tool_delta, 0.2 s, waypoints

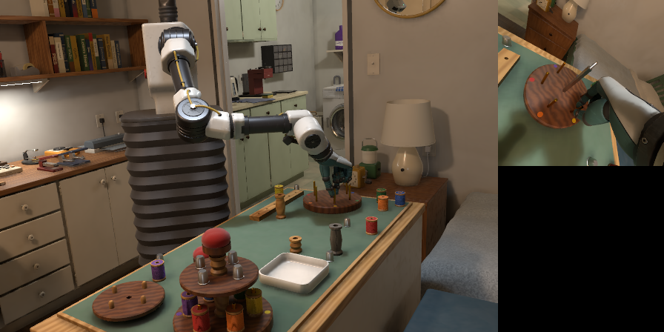R 224 408 1289, 4 100 2, 75 -5 66, 0, tips 15 38 125, 16 56 126, 7 44 70, -10 41 62, -22 39 56. Base. Camera 479, -2 24 97, 100 7 0

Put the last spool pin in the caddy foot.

R500500500500501500501t500496500i500504500m500500501r500500501l500500500 B501500500
